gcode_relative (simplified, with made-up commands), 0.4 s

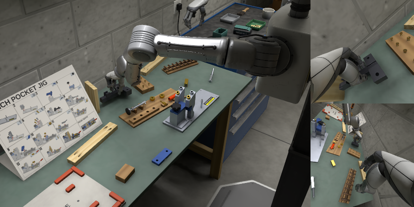R 609 -325 1122, 0 -1 -100, 57 82 0, 51, tips 13 17 134, 25 85 136, 7 85 135, -11 44 71. L 780 156 898, 0 1 -100, -98 19 0, 14, tips 16 -35 134, 26 -66 135, 7 -66 135, -11 -47 60. Base. Camera -129 1173 1806, 45 -67 -59, -83 -55 0

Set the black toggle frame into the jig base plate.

T1 G91 G1 X0.0 Y0.0 Z0.0 A0.0 B0.0 C0.0 S51.3
T2 G91 G1 X-18.4 Y-9.3 Z12.1 A0.2 B0.1 C-9.7 S0.3
